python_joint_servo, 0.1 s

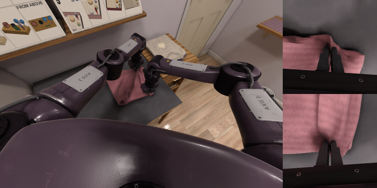R joints 77 7 -103 77 -67 -12 120, 474 36 28, 8 7 -99, 63 -77 0, 4. L joints 75 -5 -108 8 -67 5 148, 668 174 21, 13 12 -99, 64 -77 -1, 5. Torso joints 767. Base. Head 11 62. Camera 119 13 658, 46 9 -88, 20 -98 0
right.servo_j([1.352, 0.127, -1.802, 1.346, -1.174, -0.208, 2.089])
right.gripper.move(0.004)
left.servo_j([1.304, -0.086, -1.891, 0.148, -1.165, 0.089, 2.591])
left.gripper.move(0.005)
torso.move(0.767)
base.move(0.000, 0.000, 0.000)
head.move(0.198, 1.081)

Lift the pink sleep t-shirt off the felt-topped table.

right.servo_j([1.351, 0.125, -1.803, 1.341, -1.174, -0.207, 2.087])
left.servo_j([1.306, -0.097, -2.030, 0.163, -1.139, 0.210, 2.670])
left.gripper.move(0.004)
